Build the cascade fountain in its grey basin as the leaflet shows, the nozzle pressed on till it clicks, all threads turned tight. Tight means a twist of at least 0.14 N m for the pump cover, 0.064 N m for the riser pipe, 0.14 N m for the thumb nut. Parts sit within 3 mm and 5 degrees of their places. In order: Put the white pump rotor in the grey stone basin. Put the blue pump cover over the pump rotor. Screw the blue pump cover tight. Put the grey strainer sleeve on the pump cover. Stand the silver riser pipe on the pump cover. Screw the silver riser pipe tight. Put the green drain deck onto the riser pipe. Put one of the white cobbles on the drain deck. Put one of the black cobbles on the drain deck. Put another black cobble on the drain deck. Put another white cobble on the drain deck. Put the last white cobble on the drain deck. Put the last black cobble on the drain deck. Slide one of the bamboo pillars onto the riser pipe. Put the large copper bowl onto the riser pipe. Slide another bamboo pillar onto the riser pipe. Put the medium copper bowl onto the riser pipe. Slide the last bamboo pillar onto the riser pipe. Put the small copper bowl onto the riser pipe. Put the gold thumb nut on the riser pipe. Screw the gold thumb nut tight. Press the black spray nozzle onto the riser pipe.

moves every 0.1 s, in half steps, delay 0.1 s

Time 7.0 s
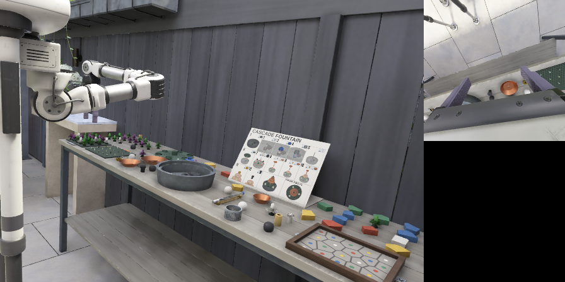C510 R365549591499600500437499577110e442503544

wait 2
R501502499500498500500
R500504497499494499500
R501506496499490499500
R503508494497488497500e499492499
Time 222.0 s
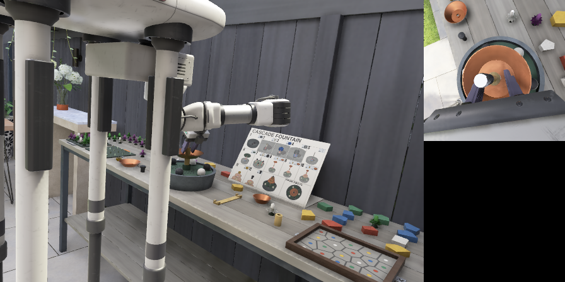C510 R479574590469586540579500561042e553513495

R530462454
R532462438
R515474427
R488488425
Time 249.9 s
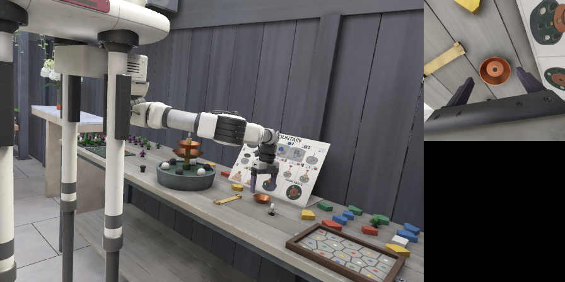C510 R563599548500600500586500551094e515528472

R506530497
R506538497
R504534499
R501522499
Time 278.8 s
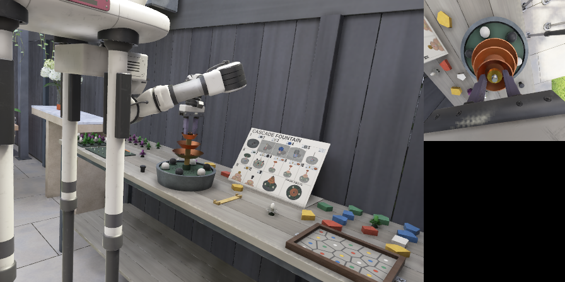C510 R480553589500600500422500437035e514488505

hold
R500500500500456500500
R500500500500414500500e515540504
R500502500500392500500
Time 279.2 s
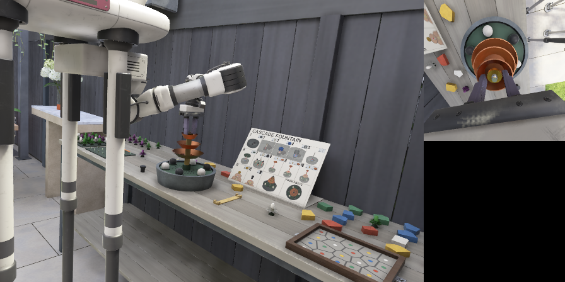C510 R480553589500600500437500422035e514489505

R501500501500392500500
R500500500500392500500
R500500500501392499500
R500500500501390499500
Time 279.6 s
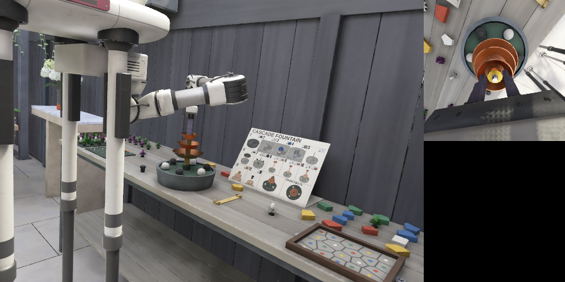C510 R480553589500600500509500400035e517498506

R500500500500390500500
R500500500500390500500e508538509
R500500500500392500500
R500500500500392500500
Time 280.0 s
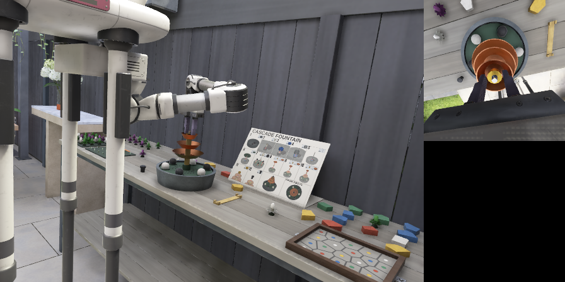C510 R480553589500600500577500437035e519505508

R500500500501392499500
R500500500501390499500e499494499
R500500500500390500500
R500500500500392500500
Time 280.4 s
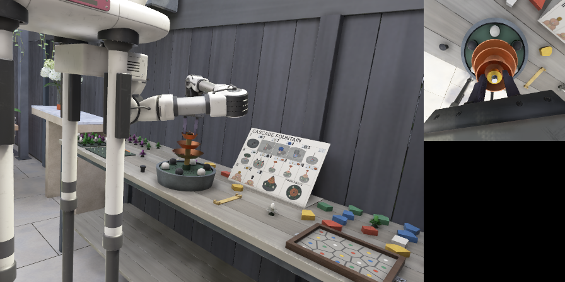C510 R480553589500600500600500510035e519508508

R500502500500392500500e500496500
R500500500500392500500
R500498500500390500500
R500500500500390500500e500500500
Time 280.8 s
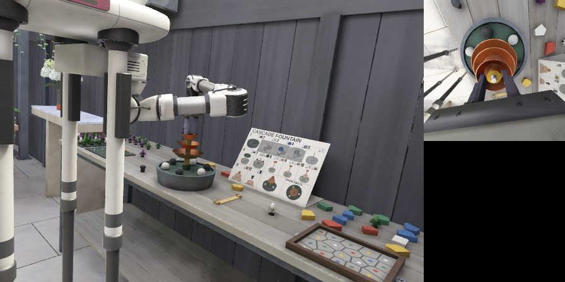C510 R480553589500600500564500577035e519508509

R500502500500392500500e499484496
R500500500501392499500
R500500500500390500500e501508501
R500500500500390500500e500492497
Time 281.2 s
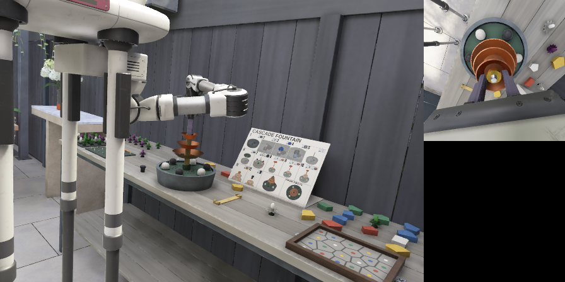C510 R480553589500600500500500600035e519508509

R500500500500398500500
R499500499500436500500
R500500500500474500500
hold
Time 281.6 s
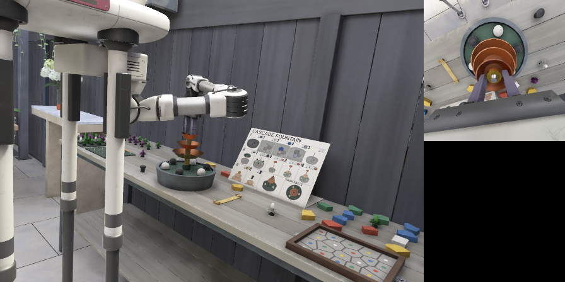C510 R480553589500600500438500579035e519509509

R500500500500500500495
hold
hold
R500500500500502500495
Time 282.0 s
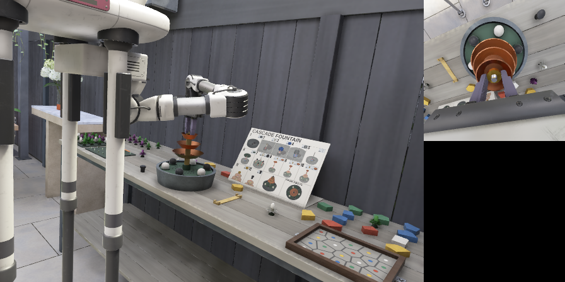C510 R480553589500600500437500577030e519509509

hold
R500500500500500500495
hold
hold
R500500500500544500500
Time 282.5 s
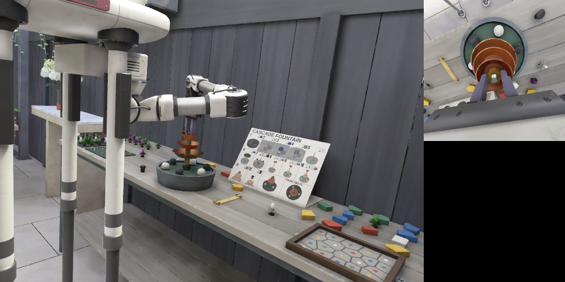C510 R480553589500600500437500578029e519509509

R500500500500588500500
R500500500500608500500
R500500500500608500500
R500500500500608500500
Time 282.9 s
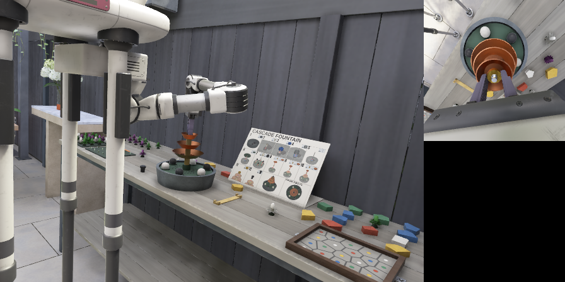C510 R480553589500600500491500600029e519505508

R500500500500608500500
R499500501500608500500
R499500501499610501500
R500500500500610503500
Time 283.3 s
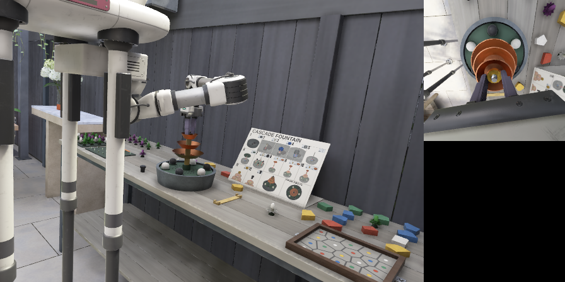C510 R480553589501600500564500577029e517498506

R500500500501608501500e494482494
R500500500500608500500e499494499
R500500503500610500500e499496501
R500500503500610500500e503506503
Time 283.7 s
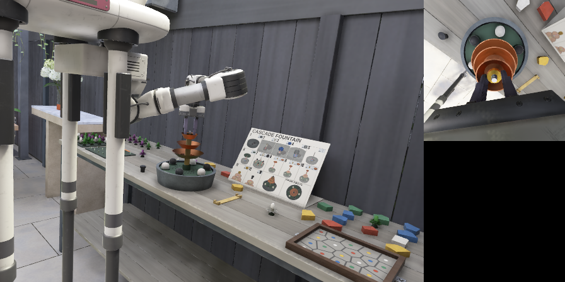C510 R480553589500600500600500509029e516493505

R499500501500608500500
R501500501500608500500e500500500
R501500501501610501500e501504499
R501500501501610501500e500500500
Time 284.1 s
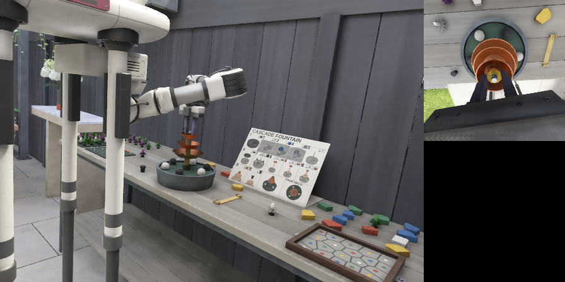C510 R480553589500600500577500436029e516493506

R501500501500610500500e501504501
R499500501500608500500
R500500503500608500500e501500501
R501500501500610500500e503504497
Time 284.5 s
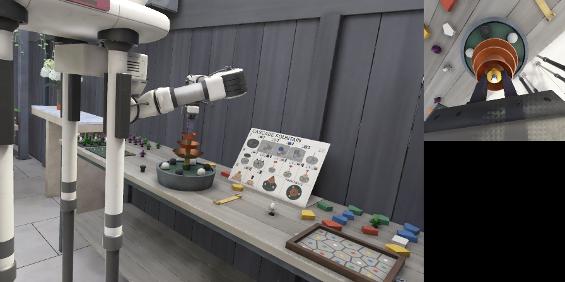C510 R480553589500600500519500402029e515493506

R501500501501610501500
R500500500500610500500
R500500500500602500510
R500500500500566500506
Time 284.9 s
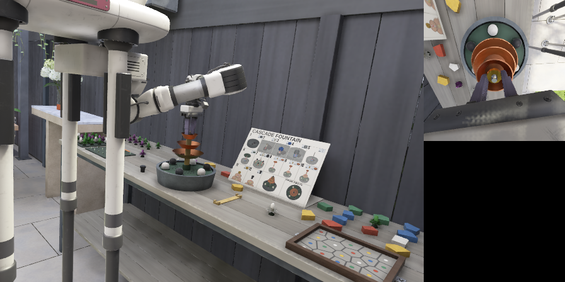C510 R480553589500600500436500423029e514490505

hold
hold
hold
hold
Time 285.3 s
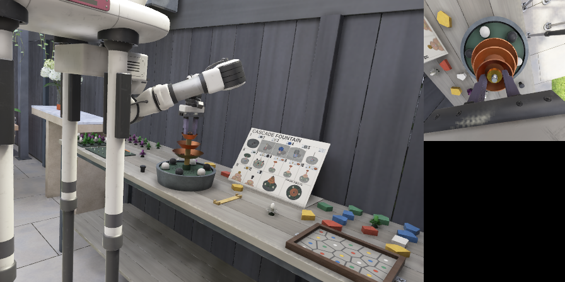C510 R480553589500600500423500437035e513486505

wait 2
R500500500500456500500e511524503
R500500500500412500500
R501502501500394500500
R500500500500392500500
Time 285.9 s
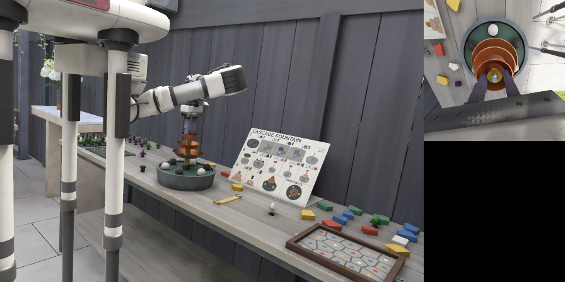C510 R480553589500600500453500412035e515490505

R500500500500390500500
R500500500500390500500
R500500500501392499500e511540506
R500500500501392499500
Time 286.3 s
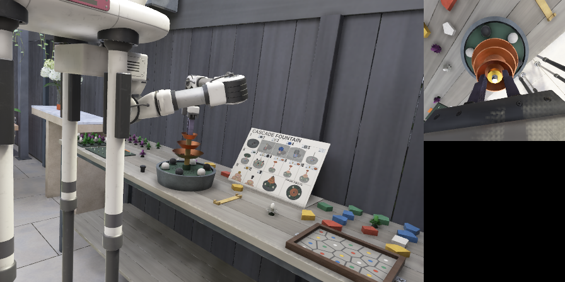C510 R480553589500600500529500404035e517498506

R500500500500392500500
R500500500500392500500
R500500500500390500500
R500500500501390499500
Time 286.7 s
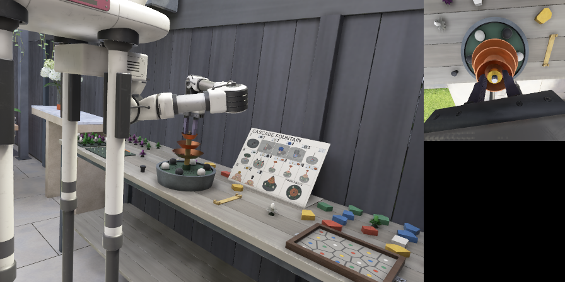C510 R480553589500600500588500453035e519505508

R500500500501392499500
R500502500500392500500e500498500
R500500500500390500500
R500500500500390500500
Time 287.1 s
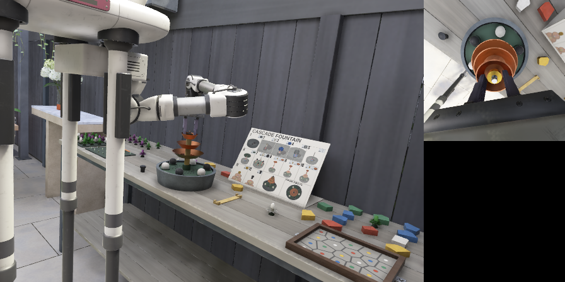C510 R480553589500600500596500529035e519509509

R500500500500392500500e500496497
R501500501500392500500e499488499
R500498500501392499500
R499500499500390500500e500500500
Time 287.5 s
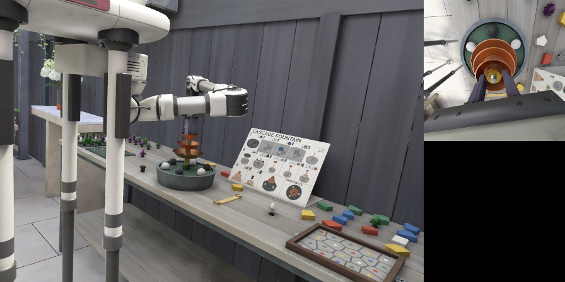C510 R480553589500600500547500588035e519508508

R500502500500390500500e500490497
R500500500500392500500
R500500500500392500500e503512500
R500500500500398500500e500490497
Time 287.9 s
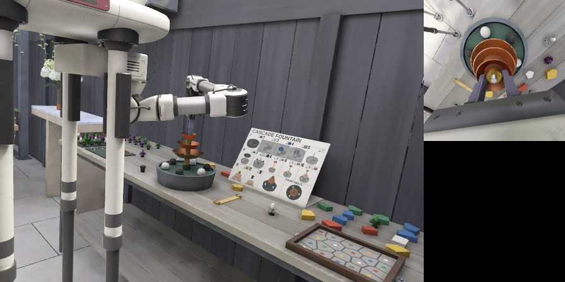C510 R480553589500600500471500596035e519509509

R500500500500434500500
hold
R500500500500496500500
R501500501500500500495
